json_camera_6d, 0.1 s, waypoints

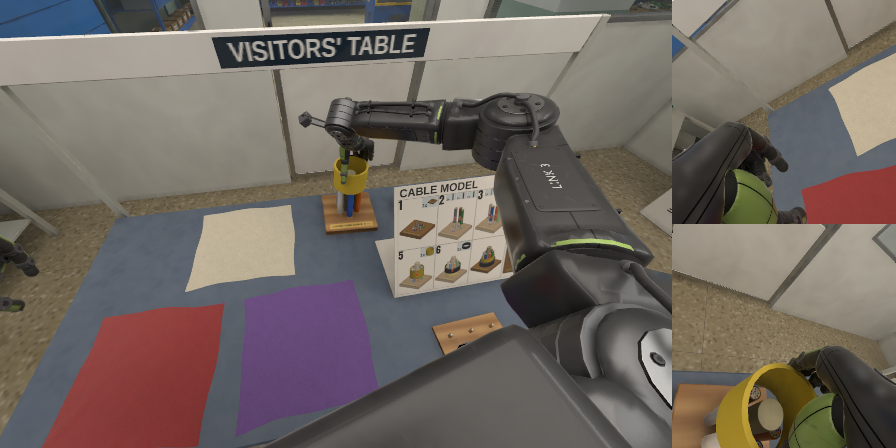R 44 -163 719, 1 66 75, 40 -69 60, 96, tips 14 -12 123, 20 105 124, 4 101 126, -12 96 122, -28 97 106. L -439 86 341, 0 65 76, 39 70 -60, 25, tips 15 -19 124, 15 -74 126, 7 -43 74, -10 -41 66, -21 -39 60. Base. Head -22 50. Camera 1438, 0 -64 -77
{"right": {"position": [0.044, -0.163, 0.719], "rotation": [-0.916, -0.296, 0.269, 0.400, -0.694, 0.599], "gripper": 0.096, "thumb": [0.014, -0.012, 0.123], "index": [0.020, 0.105, 0.124], "middle": [0.004, 0.101, 0.126], "ring": [-0.012, 0.096, 0.122], "little": [-0.028, 0.097, 0.106]}, "left": {"position": [-0.439, 0.086, 0.341], "rotation": [0.922, -0.298, 0.248, 0.388, 0.702, -0.598], "gripper": 0.025, "thumb": [0.015, -0.019, 0.124], "index": [0.015, -0.074, 0.126], "middle": [0.007, -0.043, 0.074], "ring": [-0.010, -0.041, 0.066], "little": [-0.021, -0.039, 0.060]}, "base": [0.000, 0.000, 0.000], "head": [-0.383, 0.872]}

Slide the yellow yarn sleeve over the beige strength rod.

{"right": {"position": [0.044, -0.162, 0.720], "rotation": [-0.921, -0.291, 0.260, 0.390, -0.703, 0.595], "gripper": 0.085, "thumb": [0.015, 0.008, 0.127], "index": [0.020, 0.093, 0.127], "middle": [0.004, 0.096, 0.126], "ring": [-0.012, 0.096, 0.122], "little": [-0.028, 0.097, 0.106]}, "left": {"position": [-0.439, 0.086, 0.341], "rotation": [0.918, -0.307, 0.252, 0.397, 0.699, -0.595], "gripper": 0.024, "thumb": [0.015, -0.020, 0.124], "index": [0.015, -0.075, 0.126], "middle": [0.007, -0.043, 0.075], "ring": [-0.010, -0.041, 0.066], "little": [-0.022, -0.040, 0.059]}, "base": [0.000, 0.001, 0.000], "head": [-0.383, 0.872]}
